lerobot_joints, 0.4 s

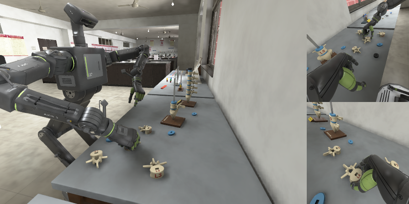R joints 60 76 -85 97 115 -30 -11, 450 -306 24, -13 42 -90, 95 31 1, 30, tips 15 15 125, 15 76 126, 7 43 74, -10 40 66, -21 39 60. L joints 106 38 -128 129 46 -23 85, 337 11 101, -26 -31 -91, -75 66 0, 40, tips 15 -9 124, 15 -85 126, 6 -44 74, -10 -40 66, -22 -39 59. Torso joints 382. Base. Camera 687 -797 391, -24 92 -31, 97 25 -1
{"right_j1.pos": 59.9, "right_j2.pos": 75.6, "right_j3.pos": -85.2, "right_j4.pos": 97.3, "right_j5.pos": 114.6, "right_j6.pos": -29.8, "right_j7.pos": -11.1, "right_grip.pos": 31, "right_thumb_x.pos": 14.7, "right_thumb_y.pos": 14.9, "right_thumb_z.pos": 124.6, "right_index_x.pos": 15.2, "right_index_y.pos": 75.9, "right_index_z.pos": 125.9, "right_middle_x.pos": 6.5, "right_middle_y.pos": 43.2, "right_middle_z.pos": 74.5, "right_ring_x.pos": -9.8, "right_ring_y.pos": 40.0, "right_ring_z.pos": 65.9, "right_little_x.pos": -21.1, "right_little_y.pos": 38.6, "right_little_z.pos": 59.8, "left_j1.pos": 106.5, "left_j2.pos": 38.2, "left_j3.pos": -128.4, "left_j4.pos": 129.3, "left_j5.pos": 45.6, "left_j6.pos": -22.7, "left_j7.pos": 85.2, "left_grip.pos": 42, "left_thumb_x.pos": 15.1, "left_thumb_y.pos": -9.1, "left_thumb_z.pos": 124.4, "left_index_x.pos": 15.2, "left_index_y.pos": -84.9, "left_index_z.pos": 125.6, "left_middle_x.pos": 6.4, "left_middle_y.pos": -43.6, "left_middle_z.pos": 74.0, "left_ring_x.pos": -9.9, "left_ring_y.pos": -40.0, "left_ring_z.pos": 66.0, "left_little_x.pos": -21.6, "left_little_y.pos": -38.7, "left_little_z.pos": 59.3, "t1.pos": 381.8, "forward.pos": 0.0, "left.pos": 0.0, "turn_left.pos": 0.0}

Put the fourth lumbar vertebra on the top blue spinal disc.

{"right_j1.pos": 59.9, "right_j2.pos": 75.6, "right_j3.pos": -85.2, "right_j4.pos": 97.3, "right_j5.pos": 114.7, "right_j6.pos": -29.8, "right_j7.pos": -11.2, "right_grip.pos": 13, "right_thumb_x.pos": 16.1, "right_thumb_y.pos": 32.0, "right_thumb_z.pos": 121.4, "right_index_x.pos": 16.5, "right_index_y.pos": 59.9, "right_index_z.pos": 122.5, "right_middle_x.pos": 6.5, "right_middle_y.pos": 43.2, "right_middle_z.pos": 69.9, "right_ring_x.pos": -9.8, "right_ring_y.pos": 40.0, "right_ring_z.pos": 61.8, "right_little_x.pos": -20.1, "right_little_y.pos": 39.2, "right_little_z.pos": 55.3, "left_j1.pos": 106.5, "left_j2.pos": 38.2, "left_j3.pos": -128.4, "left_j4.pos": 129.3, "left_j5.pos": 45.6, "left_j6.pos": -22.7, "left_j7.pos": 85.2, "left_grip.pos": 42, "left_thumb_x.pos": 15.1, "left_thumb_y.pos": -9.4, "left_thumb_z.pos": 124.4, "left_index_x.pos": 15.3, "left_index_y.pos": -85.4, "left_index_z.pos": 125.6, "left_middle_x.pos": 6.4, "left_middle_y.pos": -43.7, "left_middle_z.pos": 74.0, "left_ring_x.pos": -9.9, "left_ring_y.pos": -39.9, "left_ring_z.pos": 66.0, "left_little_x.pos": -21.4, "left_little_y.pos": -38.7, "left_little_z.pos": 59.3, "t1.pos": 381.8, "forward.pos": 0.0, "left.pos": -0.1, "turn_left.pos": 0.0}
